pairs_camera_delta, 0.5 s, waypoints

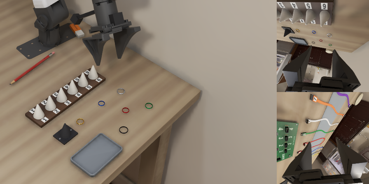R -522 167 887, 47 87 18, 87 -41 -27, 75. L -80 -90 1212, 22 95 22, 79 -30 54, 65. Camera 897, 8 -70 -71

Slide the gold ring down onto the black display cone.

L: position x=-17 y=+33 z=-28 rotation rx=+5.1 ry=-2.2 rz=+1.0 grip=-23
